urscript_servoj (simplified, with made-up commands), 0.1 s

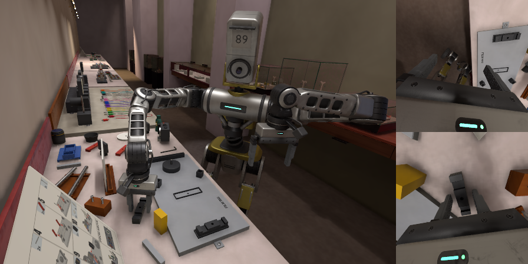R joints 97 21 -118 63 -72 71 14, 564 -164 839, 0 0 -100, 38 -92 0, 47. L joints 120 51 -100 113 -68 95 -89, 381 199 1031, 0 0 -100, 50 -87 0, 110. Torso joints 356. Base. Camera 1008 204 1354, -86 -35 -38, -40 91 7
right: servoj([1.6944, 0.3703, -2.0551, 1.0950, -1.2531, 1.2438, 0.2509])
right: rq_move(145)
left: servoj([2.0881, 0.8934, -1.7436, 1.9743, -1.1830, 1.6588, -1.5499])
left: rq_move(0)
set_torso([0.356])
set_base([0.000, 0.000, 0.0000])

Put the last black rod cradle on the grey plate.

right: servoj([1.7072, 0.3636, -2.0842, 1.0956, -1.2286, 1.2282, 0.2462])
right: rq_move(219)
left: servoj([2.0870, 0.8932, -1.7442, 1.9749, -1.1842, 1.6576, -1.5494])
set_base([0.000, 0.000, 0.0003])
